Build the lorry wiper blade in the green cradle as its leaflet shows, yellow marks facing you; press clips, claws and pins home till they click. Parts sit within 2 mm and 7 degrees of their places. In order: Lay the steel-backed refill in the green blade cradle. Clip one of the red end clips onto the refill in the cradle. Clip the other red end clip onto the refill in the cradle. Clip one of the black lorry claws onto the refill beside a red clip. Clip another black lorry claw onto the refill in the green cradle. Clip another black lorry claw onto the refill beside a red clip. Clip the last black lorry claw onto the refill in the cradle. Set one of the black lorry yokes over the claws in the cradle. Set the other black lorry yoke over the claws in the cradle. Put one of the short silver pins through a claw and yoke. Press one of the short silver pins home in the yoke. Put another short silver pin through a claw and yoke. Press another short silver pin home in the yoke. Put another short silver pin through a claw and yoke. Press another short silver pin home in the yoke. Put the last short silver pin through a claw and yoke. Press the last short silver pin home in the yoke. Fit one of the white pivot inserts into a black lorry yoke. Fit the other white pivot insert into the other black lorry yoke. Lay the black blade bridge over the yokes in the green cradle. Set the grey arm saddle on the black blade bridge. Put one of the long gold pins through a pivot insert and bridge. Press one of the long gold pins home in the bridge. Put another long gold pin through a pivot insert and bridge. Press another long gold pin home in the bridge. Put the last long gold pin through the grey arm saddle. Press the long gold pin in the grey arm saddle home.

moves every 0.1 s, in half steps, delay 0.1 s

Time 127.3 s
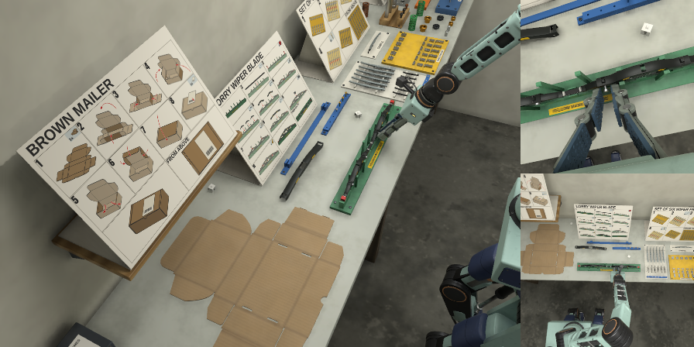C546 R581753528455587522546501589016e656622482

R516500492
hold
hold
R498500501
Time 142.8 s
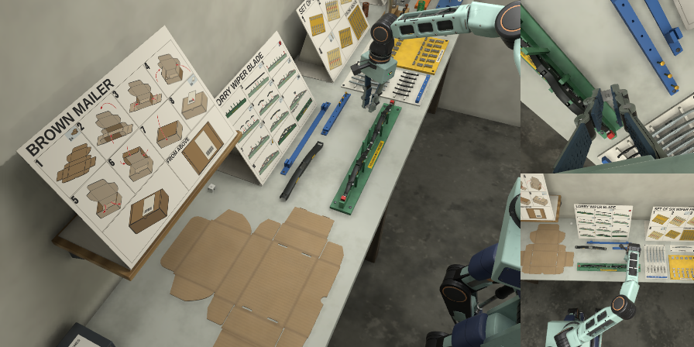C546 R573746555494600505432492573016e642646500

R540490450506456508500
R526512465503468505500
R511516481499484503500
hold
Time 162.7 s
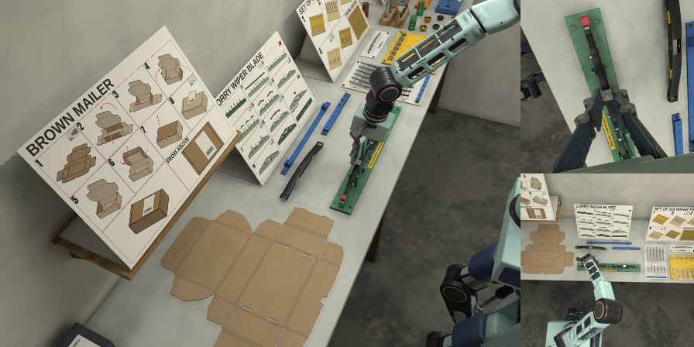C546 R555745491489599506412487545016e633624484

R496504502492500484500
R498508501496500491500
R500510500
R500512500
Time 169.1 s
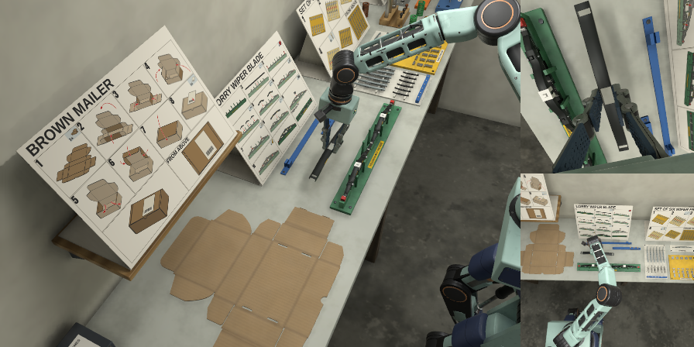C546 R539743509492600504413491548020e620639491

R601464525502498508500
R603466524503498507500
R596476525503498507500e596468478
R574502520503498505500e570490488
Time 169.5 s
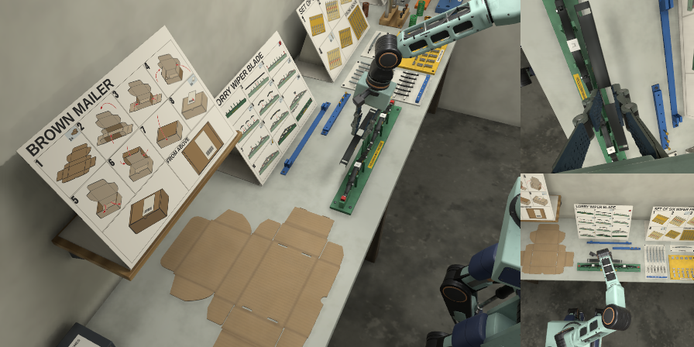C546 R561736514485599507413484546020e643627488

R549524514
R522522505
R507508501500500500500
hold
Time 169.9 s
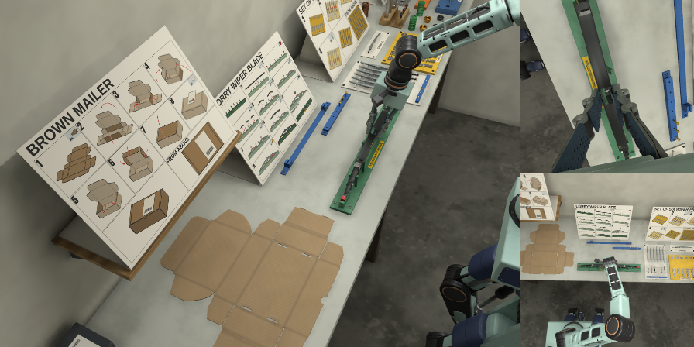C546 R570739516483598507413482545020e653626487

hold
R498506501
R499510503502498499500
R499512503
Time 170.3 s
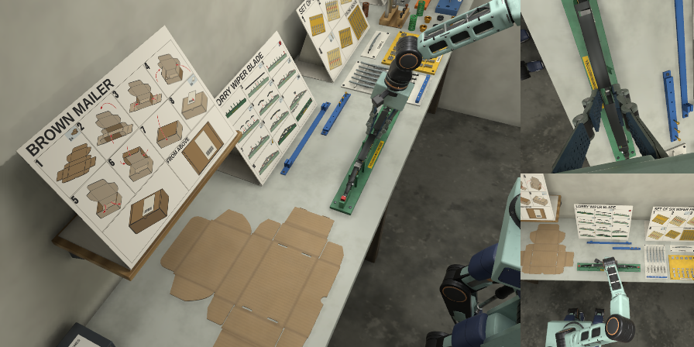C546 R570740516483598507413481545020e654627487

R498510501
R495506503499500498500
R491502504497500495500
R491500504495500489500
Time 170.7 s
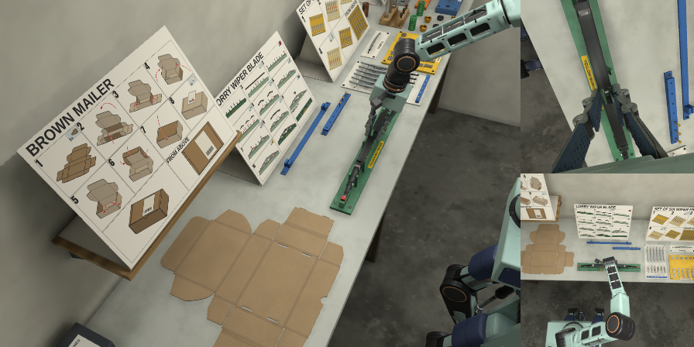C546 R569742517484598507412483545020e652628488

R491500504492500484500
R491498504490500480500
R491500504491500482500
R495502503496500491500
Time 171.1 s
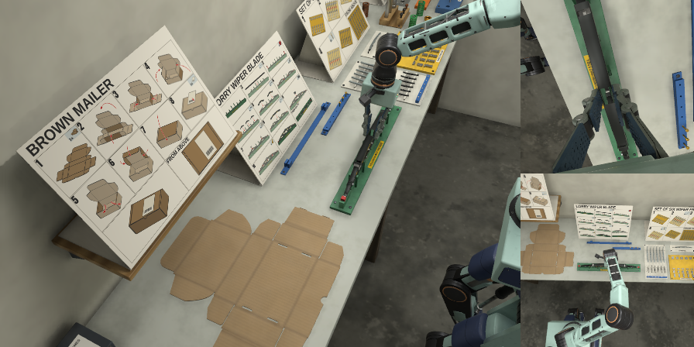C546 R567741518498600500411498546020e644632491

R498504501
R502506499
R502510499
R502514499
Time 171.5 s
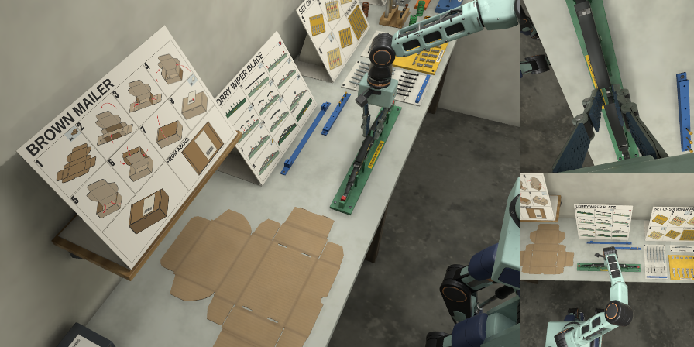C546 R568743518500600499411501546020e641633492

R500516500
hold
hold
R500500500
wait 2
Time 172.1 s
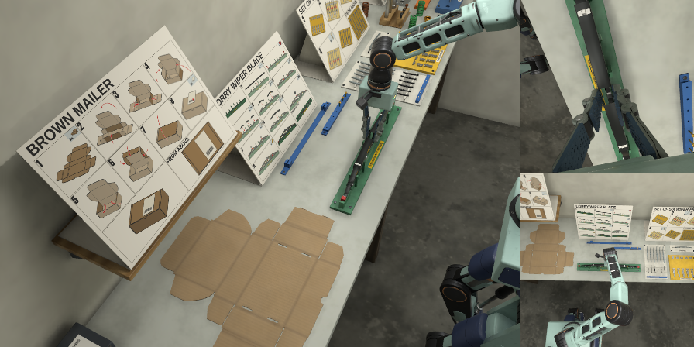C546 R568744518500600499411500546020e641634492

hold
R500500500500500500510
R500500500500500500508
hold
hold
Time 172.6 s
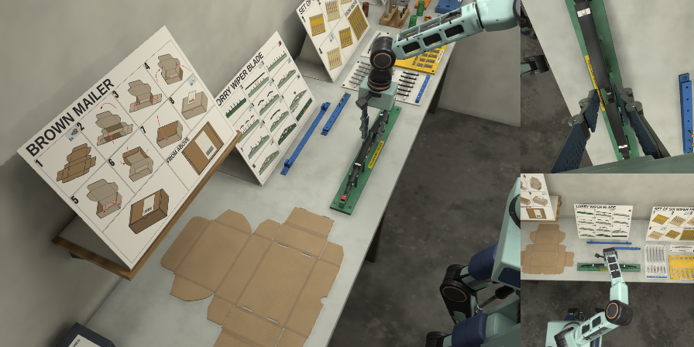C546 R568744518500600499411500546028e641634492

R500496500
R500482500
R496470491500498500500
R486466467500494500500
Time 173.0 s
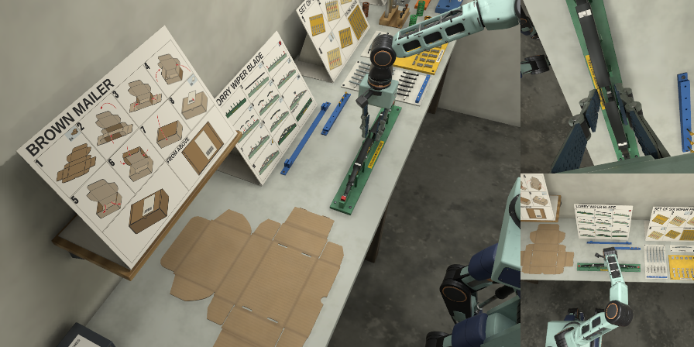C546 R568742518500600499411500545028e641633492

R475472439499492498500
R464486415499488498500
R458498405500486500500e470486483
R457506401500486500500e465492488
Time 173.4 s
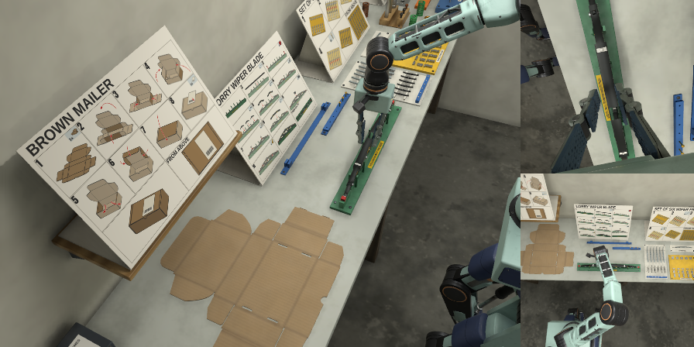C546 R561737503500600499408501539028e638628488

R457508401500484500500
R457510401500484500500
R458510403498486501500
R459512400498486501500
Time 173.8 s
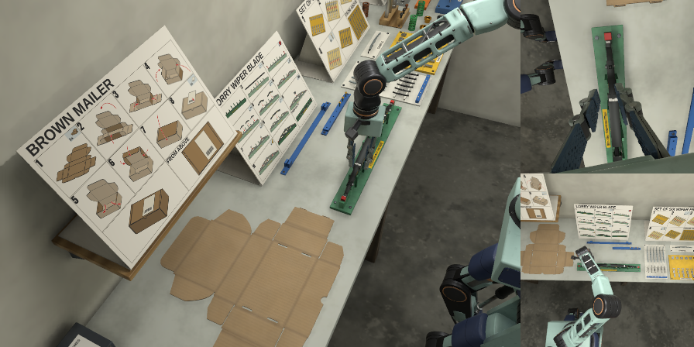C546 R552739482501600500404501528028e629626484

R459512400498484501500e447506486
R457510401498484501500e445510487
R457510401500486500500e439512480
R457510401500486500500
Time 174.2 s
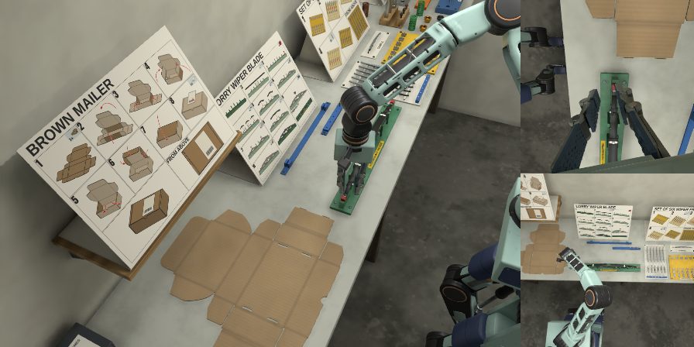C546 R543741460501600500401501517028e617626480

R456510399498484501500
R458510403498484501500
R459510400498486501500
R459510402500486500500e435522467
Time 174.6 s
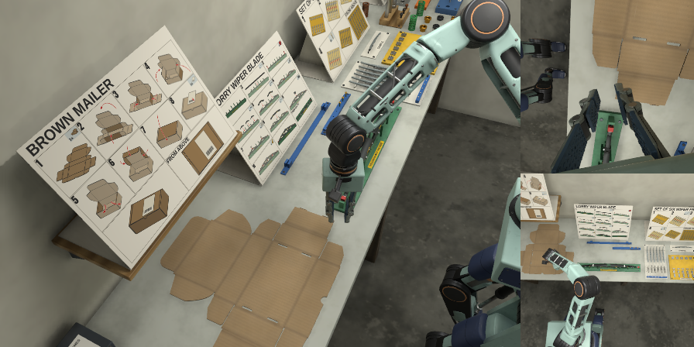C546 R534744439501600500400501505028e603629473

R457510401500484500500
R457510401499484503500
R457510401499486503500
R459510402498486501500
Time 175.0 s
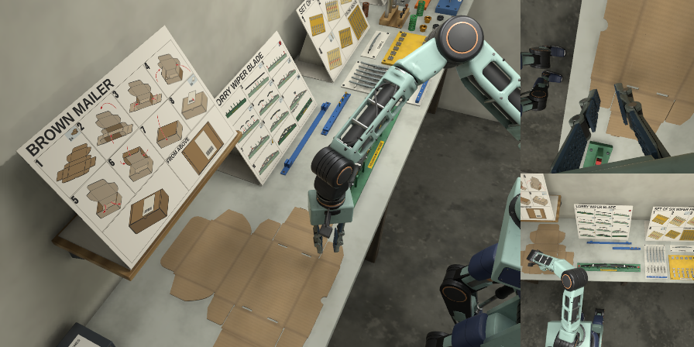C546 R525746417501600500400501494028e588634464

R457510401500484500500e440536445
R458510403501486502500e445538442
R459510400499486503500
R459510400498486501500
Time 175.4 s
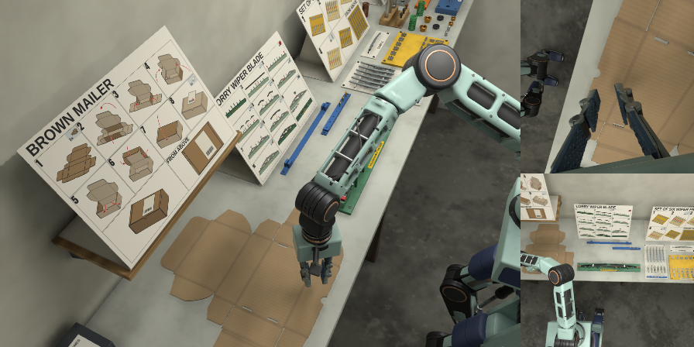C546 R515748396501600500401502483028e575642452

R457510401498484501500
R458510403499484503500
R459510402501486502500e464548420
R459510400501486502500
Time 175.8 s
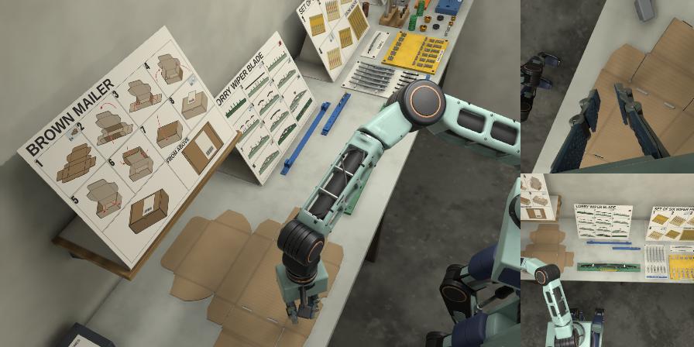C546 R506750375502600500404502472028e565650435

R457512401499486503500
R458510403499484503500
R461508410499486503500
R469508426499490503500
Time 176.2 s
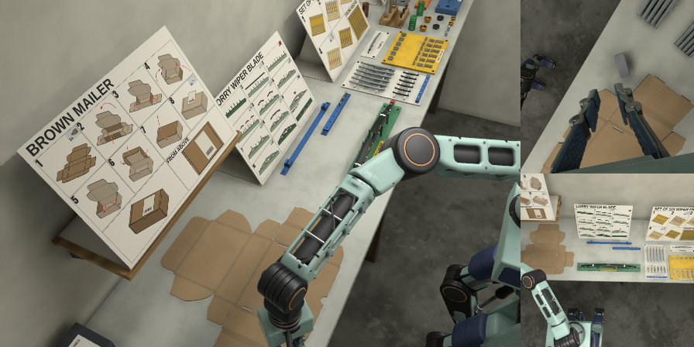C546 R497753353502600500408502461028e560662414

R477506449499492503500
R488502475
hold
hold
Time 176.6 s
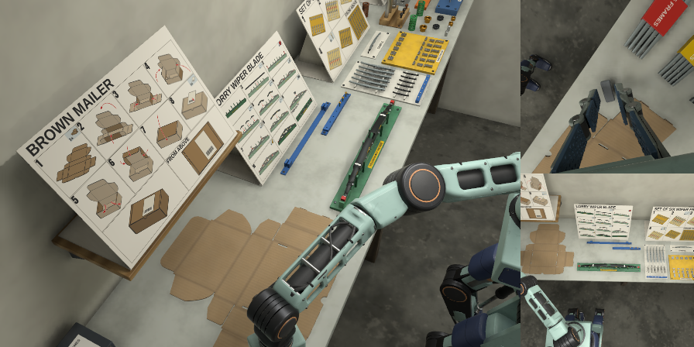C546 R494754344501600500410501457028e560670398

hold
R499512503500502500500
R499524503500504500500
R501524502
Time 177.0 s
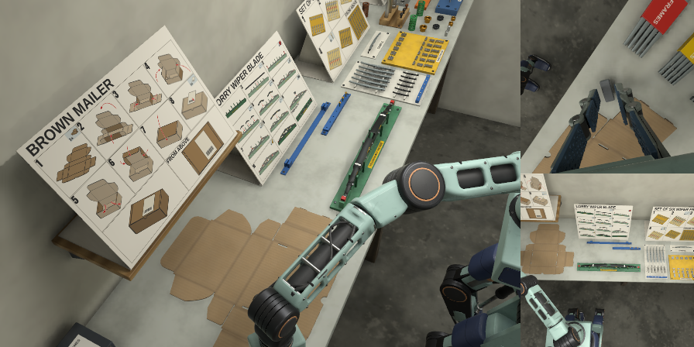C546 R493755345501600500409501458028e560670399

R500518500
hold
R500502500
hold
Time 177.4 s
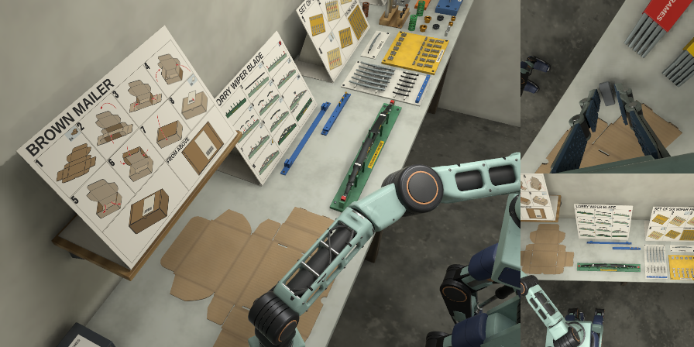C546 R493759345501600500409501459028e560672399

R500500500498500501472
R500500500
hold
hold
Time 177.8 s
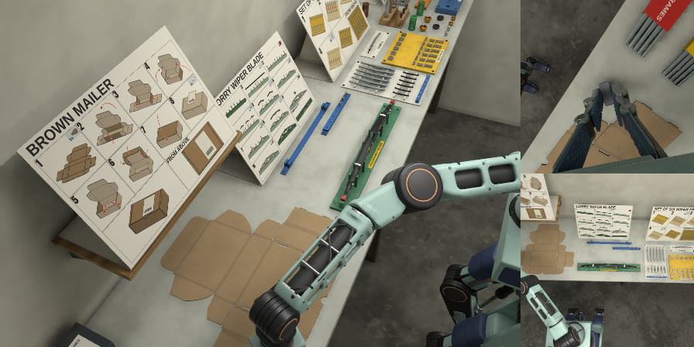C546 R493758345501600500409500459017e560672400

hold
hold
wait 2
R500490500
R502480504500502500500
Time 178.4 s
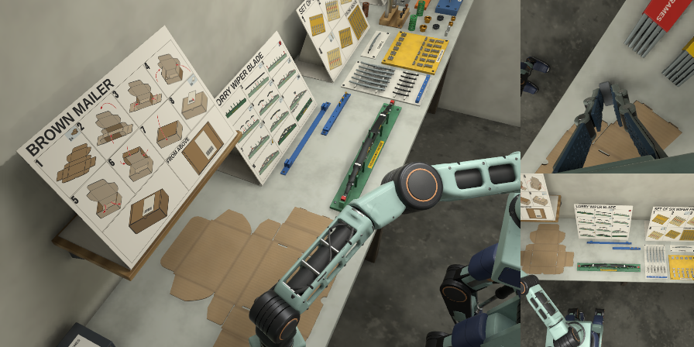C546 R493758345501600499409500459016e560672400

R514466529500504500500e497468544
R525456557498508501500
R531446578497510504500
R537448586498512501500
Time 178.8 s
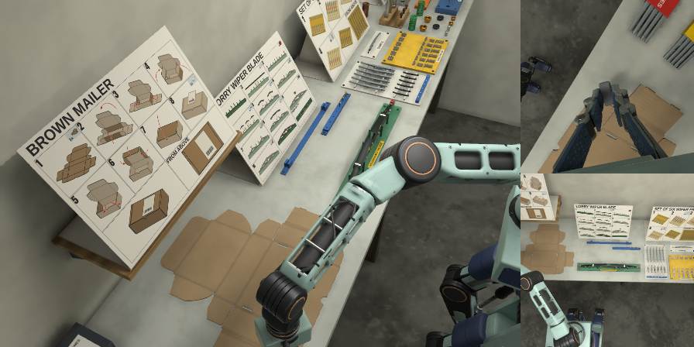C546 R497751353499600499407499463016e560664409

R542462591498514501500
R542476597498514501500e534442599
R544486601498514501500e540452596
R543490604498516501500e545456589
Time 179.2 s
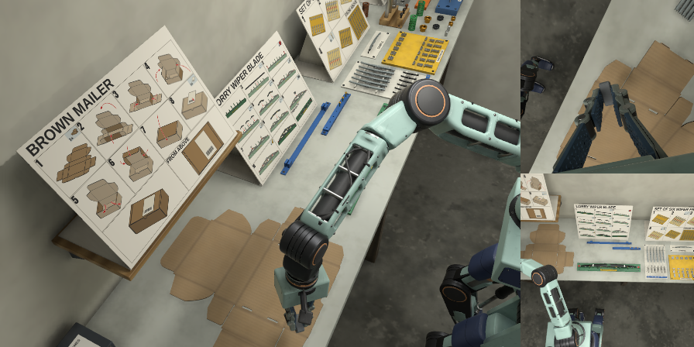C546 R506743373496600497404495472016e566648432

R545492603498516501500e551456582
R545492603498514501500e554458576
R544492601498514501500e559460572
R543492599498514501500e563464565
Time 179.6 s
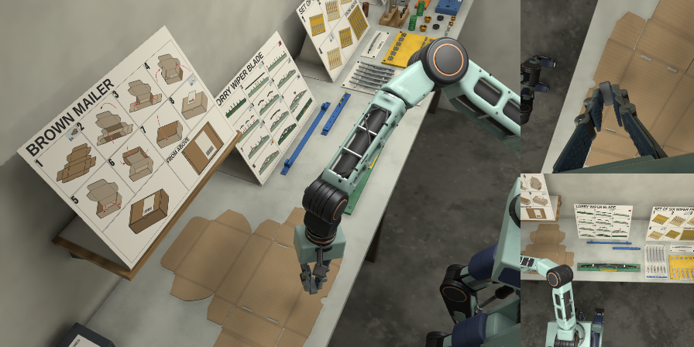C546 R515741395493600496402493483016e577638450

R544494601499514503500e567466561
R544494601499514503500e571470555
R542492602499516503500e573472549
R541492600498514501500e574474547
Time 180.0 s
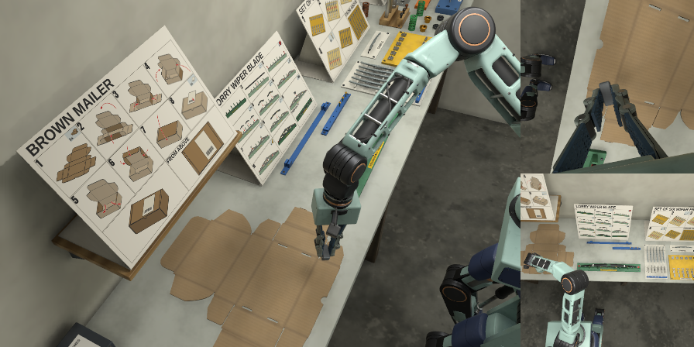C546 R525740417490599496401490494016e592630464

R543492599498514501500e574478542
R544494601499514503500e576482539
R544494601499514503500e579484535
R544492601499514503500e577488532
